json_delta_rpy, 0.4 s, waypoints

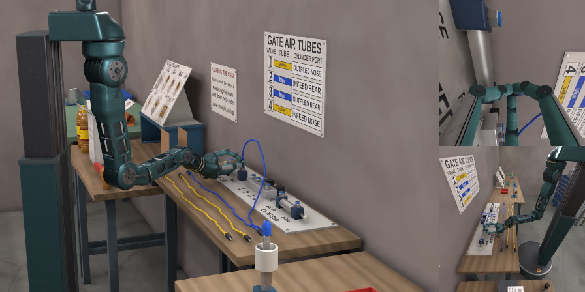R 503 322 75, 95 33 3, 14 -47 87, 5, tips 0 -6 147, 6 4 148, -17 10 152. Base. Camera 398 -2044 697, 1 97 -23, 100 -1 -1

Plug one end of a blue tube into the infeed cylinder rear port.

{"arm": {"position": {"x": -13.4, "y": -5.1, "z": 2.0}, "rotation": {"roll": -0.1, "pitch": 0.4, "yaw": 0.0}, "grip": 0.22, "thumb": {"thumb_x": 0.0, "thumb_y": -19.4, "thumb_z": 6.6}, "index": {"index_x": 14.0, "index_y": 8.4, "index_z": 5.0}, "middle": {"middle_x": -2.5, "middle_y": 1.5, "middle_z": 0.5}}}
